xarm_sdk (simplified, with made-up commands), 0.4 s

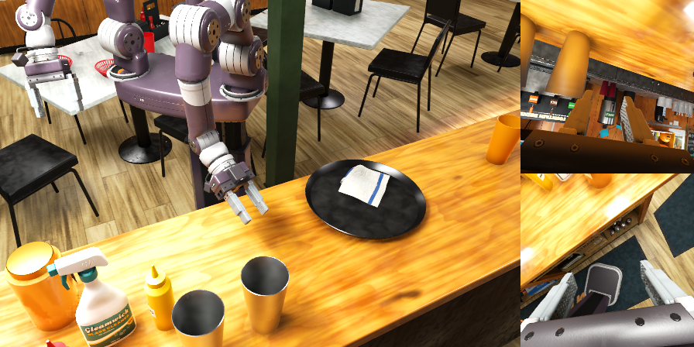R 340 -214 1263, 30 26 -92, 37 -92 -14, 94. L 402 345 1120, 45 75 -49, -87 50 -4, 43. Camera 1067 582 1802, -74 -25 -62, -32 95 0
right.set_servo_cartesian([340.4, -214.2, 1262.7, -171.2, -22.0, 18.4])
right.set_gripper_position(850)
left.set_servo_cartesian([402.5, 344.6, 1119.6, -175.7, 60.4, -116.0])
left.set_gripper_position(387)

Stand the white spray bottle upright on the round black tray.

right.set_servo_cartesian([340.5, -214.5, 1262.6, -171.2, -22.0, 18.5])
left.set_servo_cartesian([476.6, 271.4, 1130.4, -176.0, 62.7, -123.8])
